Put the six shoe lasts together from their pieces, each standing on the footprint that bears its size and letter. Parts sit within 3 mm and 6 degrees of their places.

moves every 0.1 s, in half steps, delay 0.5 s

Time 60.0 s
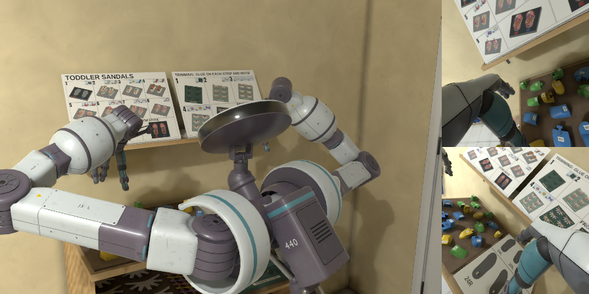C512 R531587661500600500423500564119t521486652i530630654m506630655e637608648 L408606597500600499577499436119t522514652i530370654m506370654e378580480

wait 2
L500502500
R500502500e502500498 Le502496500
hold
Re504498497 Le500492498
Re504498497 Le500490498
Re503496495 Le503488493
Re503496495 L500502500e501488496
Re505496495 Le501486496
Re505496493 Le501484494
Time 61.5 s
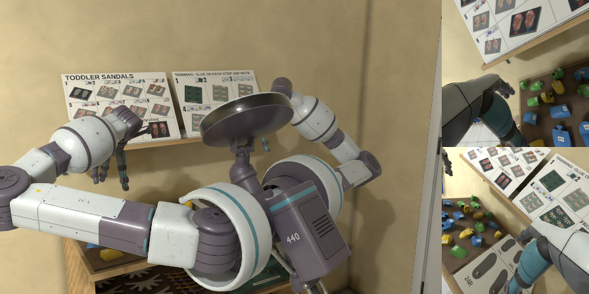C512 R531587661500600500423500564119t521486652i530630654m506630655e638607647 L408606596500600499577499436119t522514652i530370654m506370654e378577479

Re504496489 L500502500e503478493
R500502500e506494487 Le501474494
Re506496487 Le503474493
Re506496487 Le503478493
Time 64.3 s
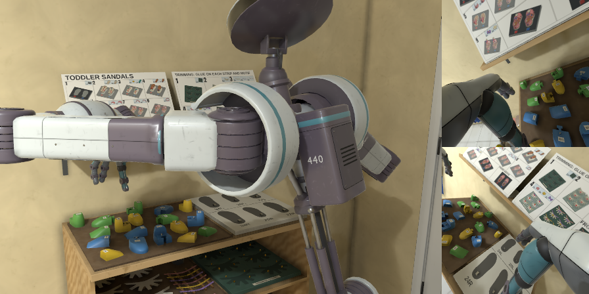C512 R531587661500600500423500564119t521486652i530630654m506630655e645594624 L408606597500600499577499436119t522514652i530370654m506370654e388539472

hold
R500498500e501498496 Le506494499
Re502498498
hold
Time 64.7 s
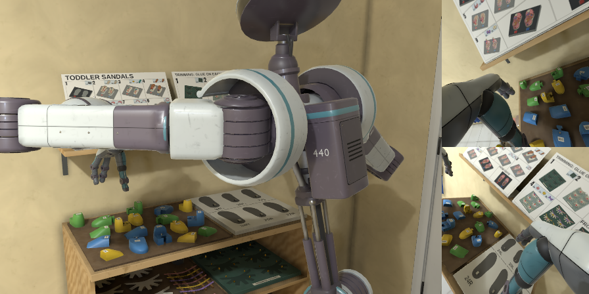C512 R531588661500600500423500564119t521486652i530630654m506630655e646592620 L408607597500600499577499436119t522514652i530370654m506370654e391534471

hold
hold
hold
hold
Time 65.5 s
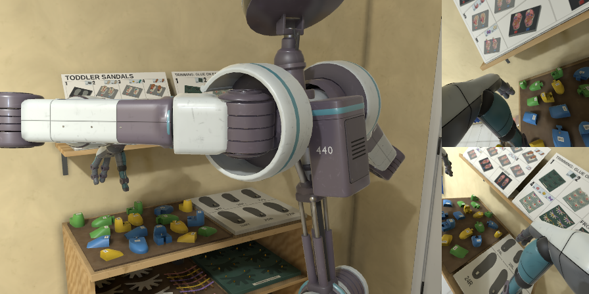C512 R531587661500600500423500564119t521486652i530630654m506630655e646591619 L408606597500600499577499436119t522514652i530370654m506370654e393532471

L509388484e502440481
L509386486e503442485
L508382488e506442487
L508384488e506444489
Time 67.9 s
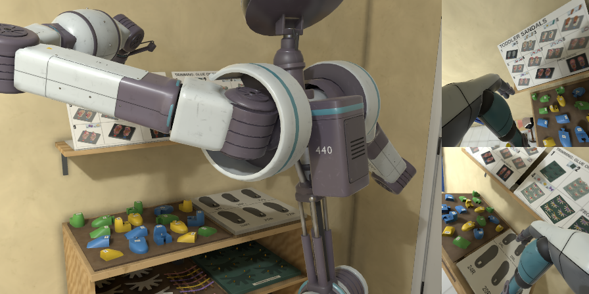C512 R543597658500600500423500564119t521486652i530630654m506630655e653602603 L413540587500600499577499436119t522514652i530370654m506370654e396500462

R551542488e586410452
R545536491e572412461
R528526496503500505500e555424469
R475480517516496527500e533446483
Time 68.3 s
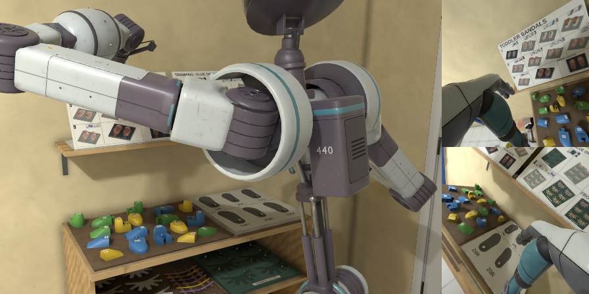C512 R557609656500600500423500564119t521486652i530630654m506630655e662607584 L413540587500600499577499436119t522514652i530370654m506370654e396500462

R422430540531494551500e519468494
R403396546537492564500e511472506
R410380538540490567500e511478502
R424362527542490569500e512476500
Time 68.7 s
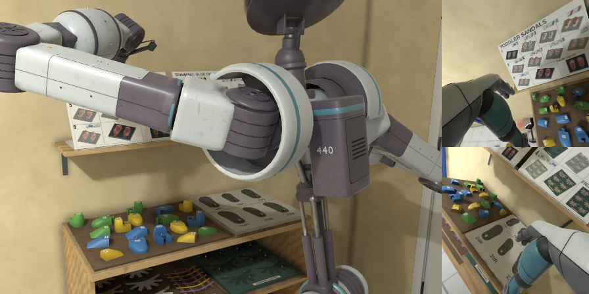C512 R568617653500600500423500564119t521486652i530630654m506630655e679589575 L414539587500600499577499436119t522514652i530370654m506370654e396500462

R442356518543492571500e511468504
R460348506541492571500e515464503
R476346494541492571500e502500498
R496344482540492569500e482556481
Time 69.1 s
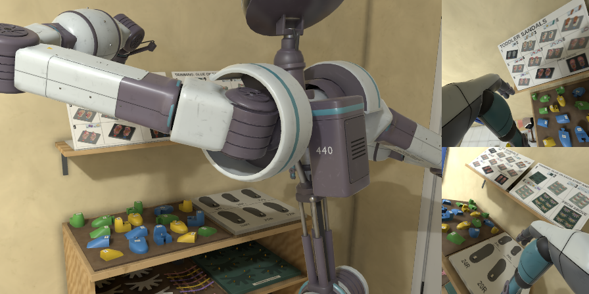C512 R555606660472595516426468558119t521486652i530630654m506630654e684579574 L413540587500600499577499436119t522514652i530370654m506370654e396500462

R513346471542490569500
R531354461542490569500
R542372457537492564500
R531420469525494542500
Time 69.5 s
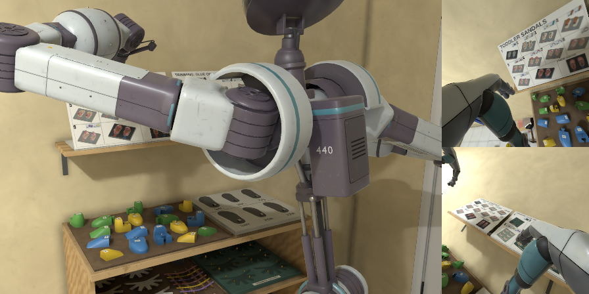C512 R541576665432563537449423538119t521486652i530630654m506630654e687572575 L413539587500600499577499436119t522514652i530370654m506370654e396499462

R512468487
hold
hold
hold
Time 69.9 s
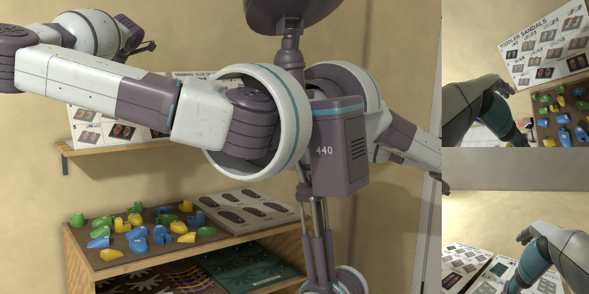C512 R542542660411513543490401510119t521486652i530630654m506630654e682586571 L413540587500600499577499436119t522514652i530370654m506370654e396500462

hold
R513484504473482520500
R526472509448464537500
R535466513436454547500e496506499
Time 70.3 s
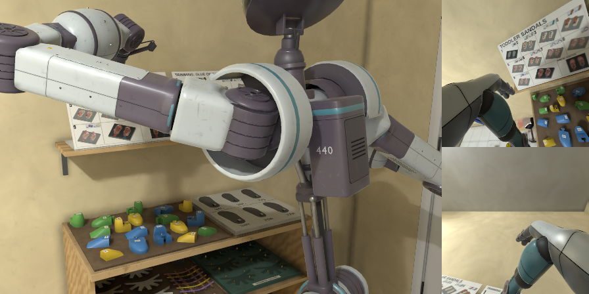C512 R546531656409492541508400499119t521486652i530630654m506630654e678593569 L413540587500600499577499436119t522514652i530370654m506370654e396500462

R538468517436454549500
R541470522439454553500
R544472526442456554500
R547478531442456554500e482528493
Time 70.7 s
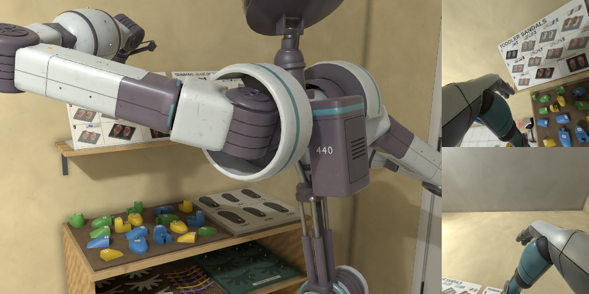C512 R547530656408490538513401506119t521486652i530630654m506630654e678594570 L413539587500600499577499436119t522514652i530370654m506370654e396500462

R550484535444454556500e484526493
R551490539444454558500e480528494
R549496541446456558500e476538491
R547502544447458560500e474536493
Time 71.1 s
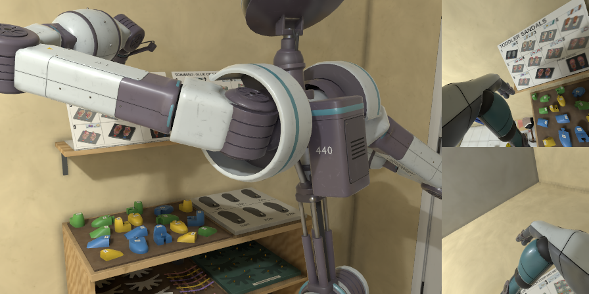C512 R555522658406469515533423554119t521486652i530630654m506630654e677595569 L413539587500600499577499436119t522514652i530370654m506370654e396500462

R548510546447458562500e476532493
R546516548449458563500e482526493
R544522548452458565500e487518496
R540534549450458565500e489514496
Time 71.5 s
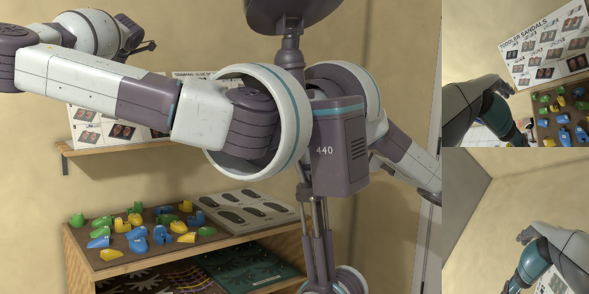C512 R565517665421438504531466589119t521486652i530630654m506630654e674600568 L413540587500600499577499436119t522514652i530370654m506370654e396500462

R538534547450460567500e493508497
R532542547450460567500e496504499
R525550546452462567500e496502501
R519560543451464569500
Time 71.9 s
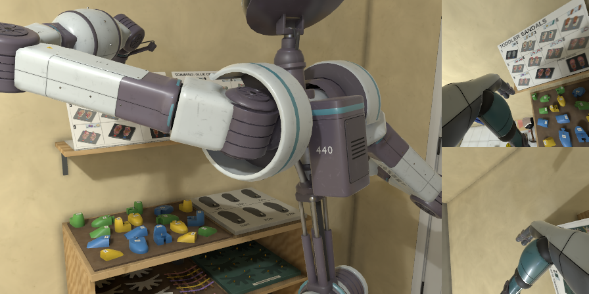C512 R576517674452413511506509599119t521486652i530630654m506630654e669607567 L413539587500600499577500436119t522514652i530370654m506370654e396499462

R512560540451466571500
R503568536449466571500
R496572531449468571500
R488574523449468571500
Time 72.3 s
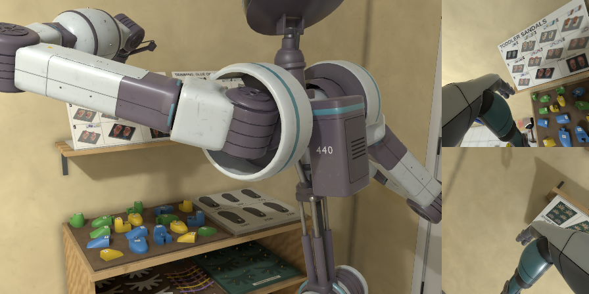C512 R585524685490407535466536587119t521486652i530630654m506630654e666610566 L413539587500600499577499436119t522514652i530370654m506370654e396499462

R481576518449470571500
R473576509447472572500
R468576502445474574500
R458574494443474574500
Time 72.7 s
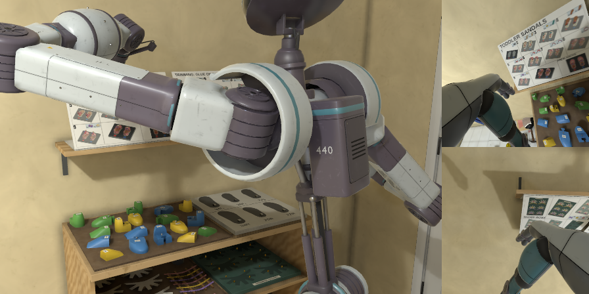C512 R590538695520427566428535560119t521486652i530630654m506630654e664612566 L413540587500600499577499436119t522514652i530370654m506370654e396500462

R453570487441476575500
R447564478441476573500
R443558471441478573500
R442546463441480571500
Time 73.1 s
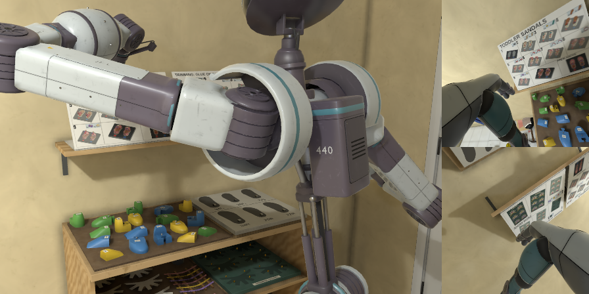C512 R586556700531470590406507534119t521486652i530630654m506630654e663614565 L413539587500600499577499436119t522514652i530370654m506370654e396499462

R440540457438482567500
R447548451432486560500
R455556446427490551500
R459556439423492546500
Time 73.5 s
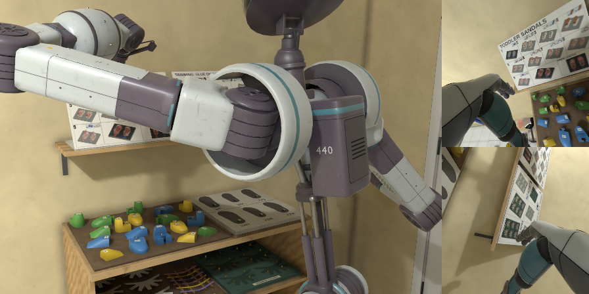C512 R576573697516523596408467523119t521486652i530630654m506630654e660616565 L413539587500600499577499436119t522514652i530370654m506370654e396499462

R460546434425494542500
R462532434428494539500
R465520438434496536500
R478512460458498523500
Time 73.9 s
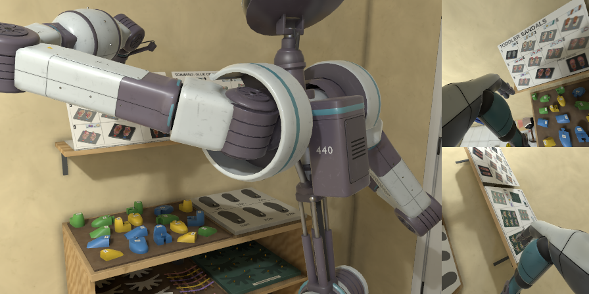C512 R563584688484562577429439535119t521486652i530630654m506630654e656620564 L413539587500600499577499436119t522514652i530370654m506370654e396499462

hold
hold
hold
hold
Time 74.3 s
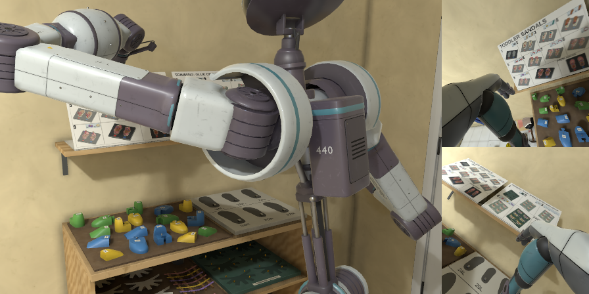C512 R553595673458584536445446563119t521486652i530630654m506630654e653623564 L413539587500600499577499436119t522514652i530370654m506370654e396499462

hold
Ri499500500m500492500
Ri496500500m500460493
R500500500498500500500i493500499m501433467
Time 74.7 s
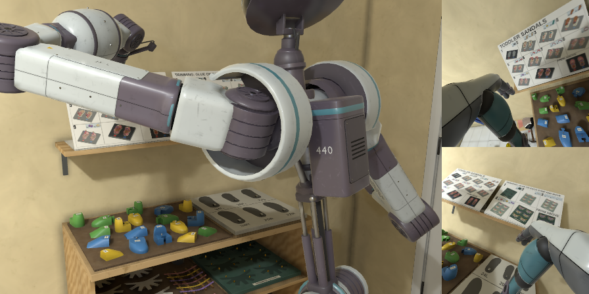C512 R550597667450584520450453573119t521486652i530630654m506630654e652624563 L413539587500600499577499436119t522514652i530370654m506370654e396499462

Ri493500499m502439446
Ri497500500m499467453
Ri497501499m500492474
Ri499500500m501498489
hold
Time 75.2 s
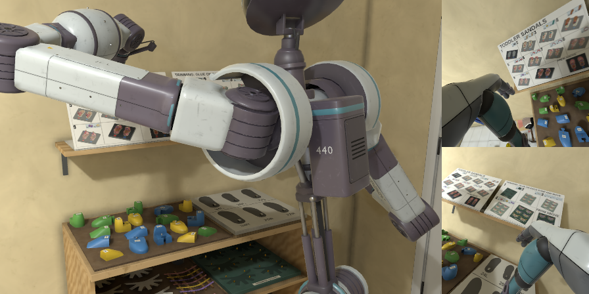C512 R550597667450584520449453572116t521486652i528630653m506615654e652624563 L413540587500600499577499436119t522514652i530370654m506370654e396500462

Rm501499497
hold
R496502501502498498500t500503501i499491502e496502503
R485510499503490493500t500506502i499489502e501494516
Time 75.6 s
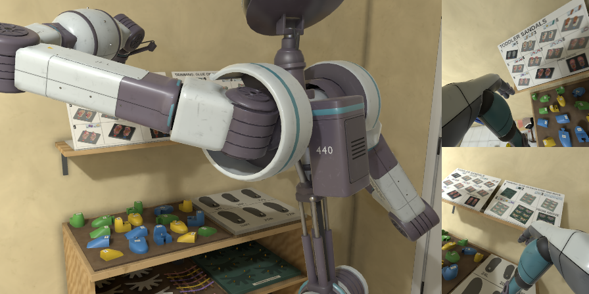C512 R550597667450584519450454573085t522486652i523629653m507555599e652624564 L413539587500600499577499436119t522514652i530370654m506370654e396500462

R469518498504482489500t500509501i500489501
R452532495504472481500t500510501i500491500
R433540493507462474500t500510500i500491500
R417550492512452469500t500510500i500495500
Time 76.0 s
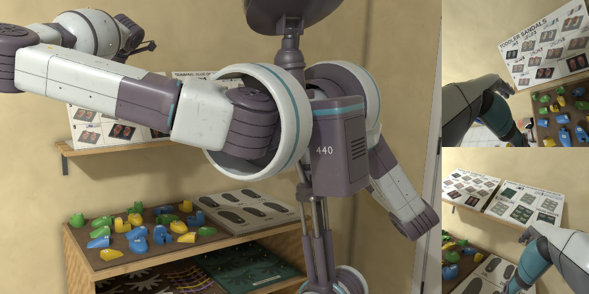C512 R550597667450584519450454573085t522486652i522630653m508554593e652624564 L413539587500600499577499436119t522514652i530370654m506370654e396500462

R406558488518446468500t500510500i500495500
R404562487522444469500t499500500i500498500
R403562485527442470500t500506500i501490500m500500498
R403562483529442474500t500500499i500498500m500500499e466448607
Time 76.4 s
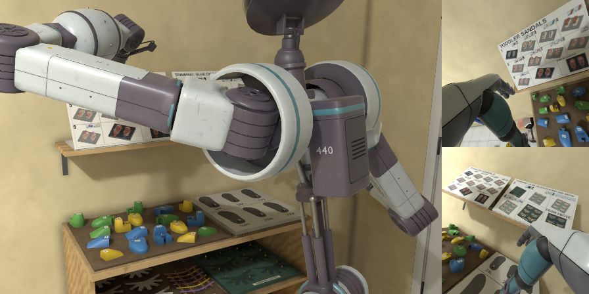C512 R544600666455588515438456565068t522496654i522615655m508554593e654621570 L413540587500600499577499436119t522514652i530370654m506370654e396500462

R405564482532442477500t500502500m500500501e454460595
R407566482535442483500t500501500m500500501e445474580
R409564481538444486500e438490565
R411564481537444493500e432510546
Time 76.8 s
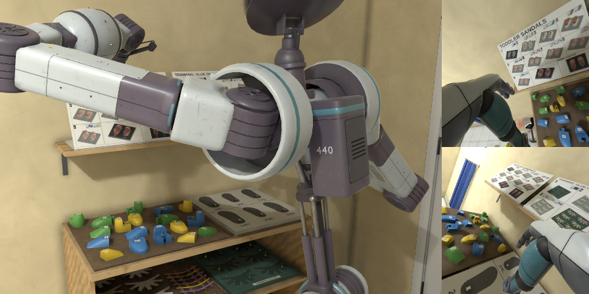C512 R527612664471595513411468532055t522506654i521609655m508554593e655608592 L413539587500600499577499436119t522514652i530370654m506370654e396499462

R413560485536446497500
R421552493533454500500
R427544512525464501500
R427532545517474503500
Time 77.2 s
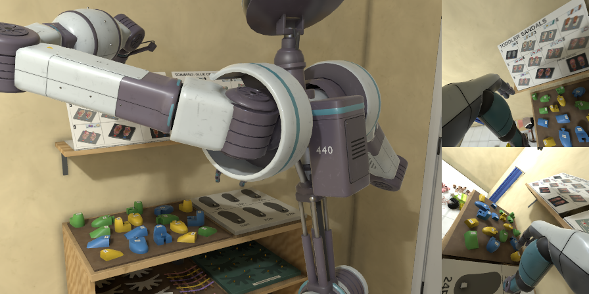C512 R508625661480595525402483487052t521508653i522606655m508554593e646599613 L413539587500600499577499436119t522514652i530370654m506370654e396499462

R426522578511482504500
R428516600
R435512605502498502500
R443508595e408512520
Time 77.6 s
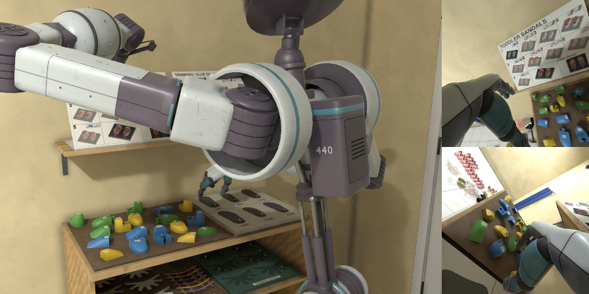C512 R490638659473587540413496450051t522509654i522606655m508554593e633602621 L413539587500600499577499436119t522514652i530370654m506370654e396499462

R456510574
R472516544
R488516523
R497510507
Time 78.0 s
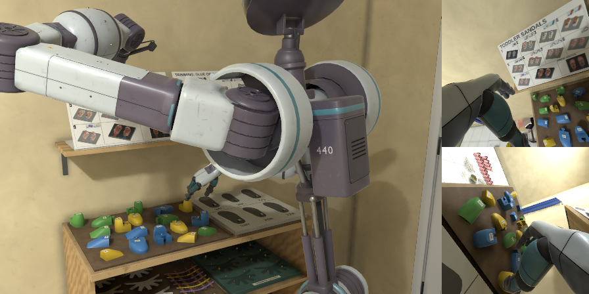C512 R475643673465583543421500438051t522509654i522606655m508554593e615606626 L413539587500600499577499436119t522514652i530370654m506370654e396499462

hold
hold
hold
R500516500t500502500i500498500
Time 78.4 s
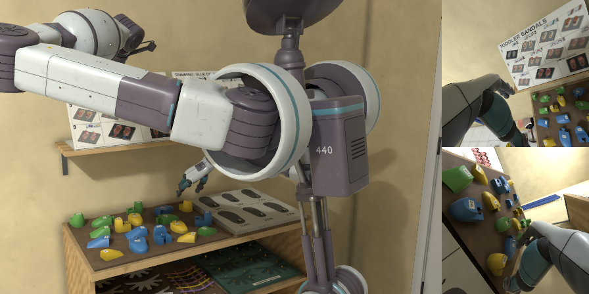C512 R465646689465583543422499438051t522509654i522606655m508554593e600607630 L413540587500600499577499436119t522514652i530370654m506370654e396499462

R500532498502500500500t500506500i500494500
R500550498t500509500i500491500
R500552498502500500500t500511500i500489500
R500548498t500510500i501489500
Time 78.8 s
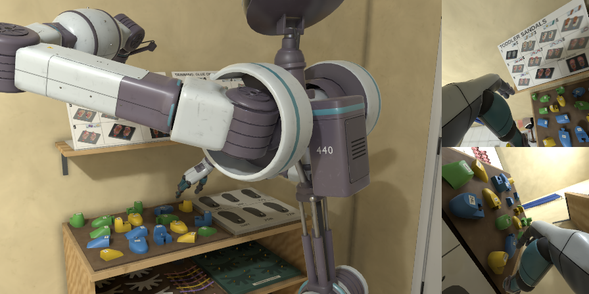C512 R465647689465583544421500438051t522509654i522606655m508554593e599608629 L413539587500600499577499436119t522514652i530370654m506370654e396499462

R500534498t500510500i501489500
R500516500t500509500i501489500
Rt500510500i501489500
R502500500t500510500i500501500
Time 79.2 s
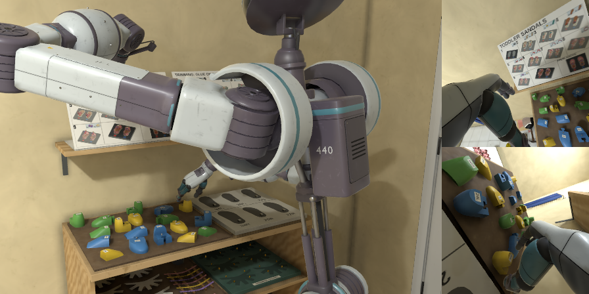C512 R465651689465583544421500438045t522512654i522602655m508554593e598609628 L413540587500600499577499436119t522514652i530370654m506370654e396500462

Rt501507498i501492498m500500498
Rt501514496i502482495m500499496
Rt502520494i504473492
R498496500i504476493m500500496
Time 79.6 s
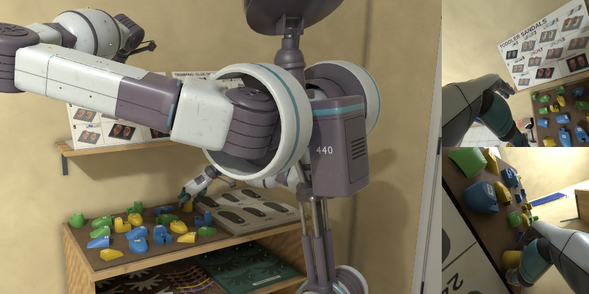C512 R465660689465583545421500438024t522526654i523587655m508554593e598612626 L413539587500600499577499436119t522514652i530370654m506370654e396499462

R500478500t502525494i504475493m500500496
R502456498t502525493m500500496
R509436486m500500496
R518430470500502500500
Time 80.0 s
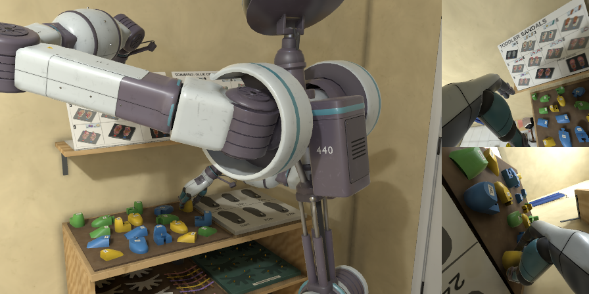C512 R465660689465583545421501438020t522529653i523585655m509554591e598612626 L413540587500600499577499436119t522514652i530370654m506370654e396499462

R532440467500504500500m500500496
R547456478500504500500
R569474507498506500500m500501497
R587486536498506500500
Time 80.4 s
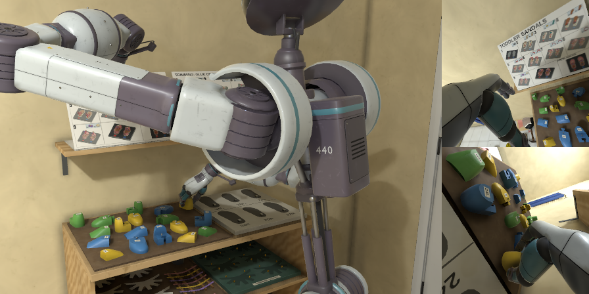C512 R465656689466582545421501438019t521529653i523584655m509554586e599610627 L413539587500600499577499436119t522514652i530370654m506370654e396499462

R598494562498508500500
R603498575498508500500t503524494m500501498
R603500579500508500500
R603500577500508500500
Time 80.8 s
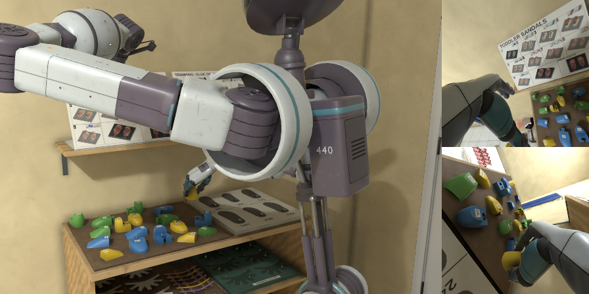C512 R471643684467582546420501440019t521529653i523584655m509554581e608606628 L413539587500600499577499436119t522514652i530370654m506370654e396499462

R598506574500508500500
R589512568500508500500
R567528550500506500500
R541540531
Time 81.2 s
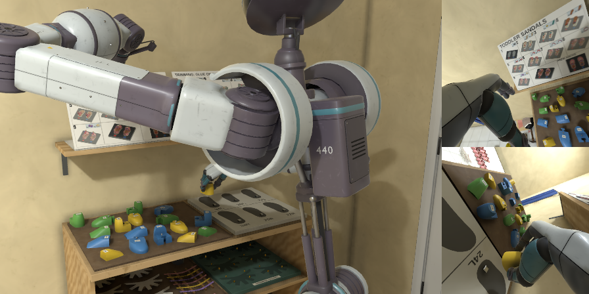C512 R491642694469583547417500445020t521529653i523584655m509555579e622599628 L413539587500600499577499436119t522514652i530370654m506370654e396500462

R517546515
R505538505
R500526500
R500512498
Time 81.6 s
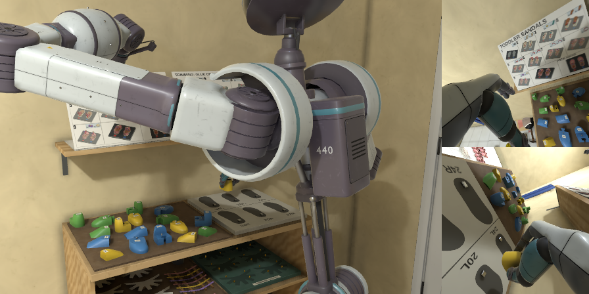C512 R511643710471583548414499449020t522529653i523584655m509556578e632594627 L413539587500600499577499436119t522514652i530370654m506370654e396499462

hold
hold
hold
hold
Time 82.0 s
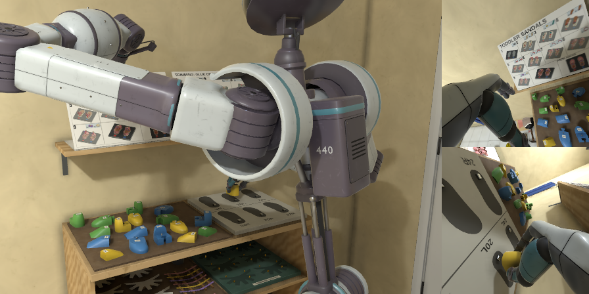C512 R517651714471583548413499450020t522529653i523584655m509556578e632597625 L413540587500600499577499436119t522514652i530370654m506370654e396499462

R500502498
R501506496
R501508496
R502508498
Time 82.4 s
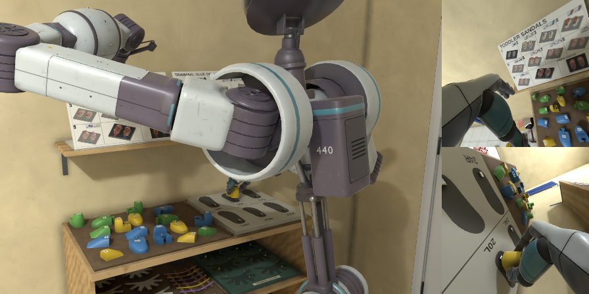C512 R517653714472583549413499450020t522529653i523584655m509556578e631598625 L413539587500600499577499436119t522514652i530370654m506370654e396499462

R500508500
R500508500
R500506500
R500504500
R500506500
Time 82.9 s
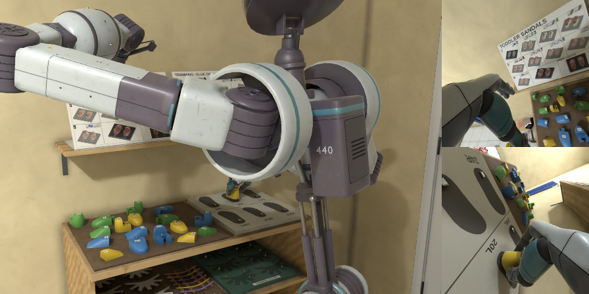C512 R517654713472583549413499450020t522529653i523584655m509556578e632598624 L413540587500600499577499436119t522514652i530370654m506370654e396499462

R500508500
R500508500
R500508500
R500506500
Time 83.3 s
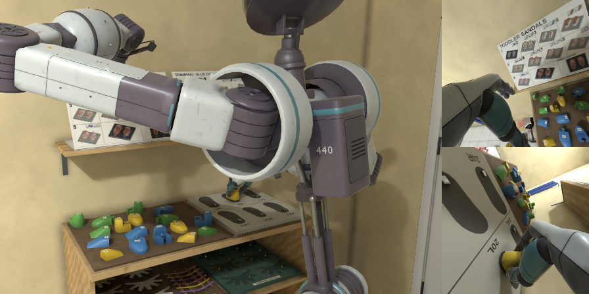C512 R517655713472583549413499450020t522529653i523584655m509556578e631599624 L413540587500600499577499436119t522514652i530370654m506370654e396499462

hold
R500502500500500498500
hold
R500502500
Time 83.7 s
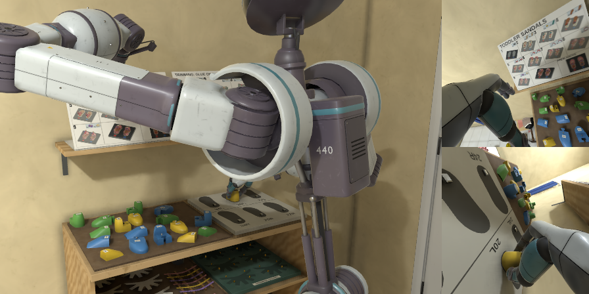C512 R517657713472583549413499450020t522529653i523584655m509556578e631599624 L413540587500600499577499436119t522514652i530370654m506370654e396499462

R500504500t501512497i502487497
Rt500501500i500499500
Rt500499500i500501500
hold
Rt501500500i500501500
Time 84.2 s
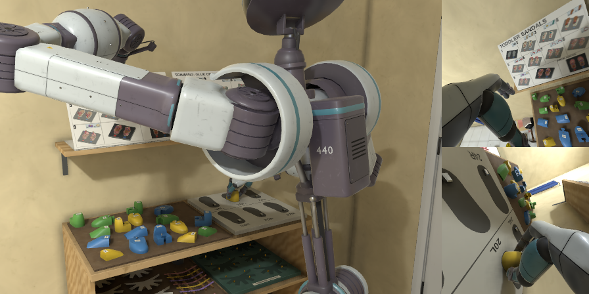C512 R517657713472583549413500450020t521529653i523584655m509556578e630599624 L413540587500600499577499436119t522514652i530370654m506370654e396499462

R500498500t501499500
R500486500t500496500i499505500m500500501
R500468500t500492500i499510500m500499507
R497452496500498500500t500490500i499511500
R493442487500494500500t500490500i500510500m500500507
R486446468500482500500t500490500i500510500m500500507
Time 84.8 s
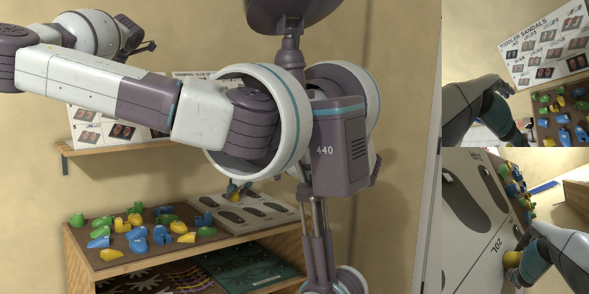C512 R517658713472583549413500450024t521527653i522586655m509556578e630600624 L413540587500600499577499436119t522514652i530370654m506370654e396500462

R475460448500470500500t500490500i500510500m500500507
R462480424500456500500t500491500i500509500
R451494406498446500500t500495500
R445500397498440500500m500500501
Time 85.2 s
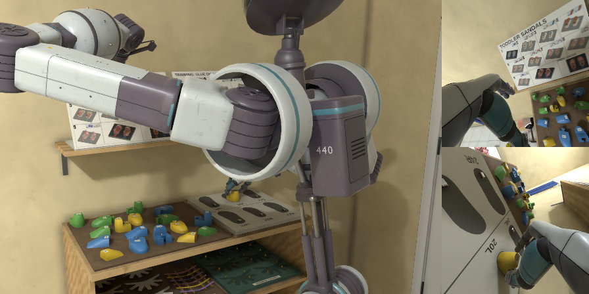C512 R517652713472583549413500450035t521520653i521596655m509555584e632597625 L413539587500600499577499436119t522514652i530370654m506370654e396499462

R444502393498438500500
R444500391498436500500
R442500391498436498500
R443502397500438498500
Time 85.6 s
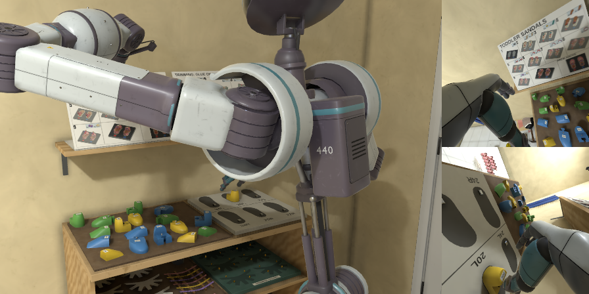C512 R512643702463583543425501434053t521507653i521608655m509555592e632595626 L413539587500600499577499436119t522514652i530370654m506370654e396499462

R446504405500444500500
R453506418498452500500
R463510436498462498500
R475516458498474498500
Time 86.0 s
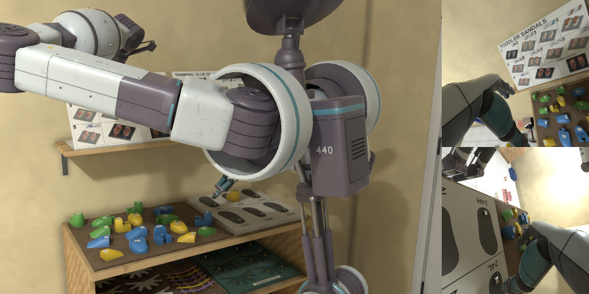C512 R500643680449583523459500409057t521505653i521610655m509555593e624598628 L413539587500600499577499436119t522514652i530370654m506370654e396499462

R487526478498486498500
R496524493
R500514498
hold
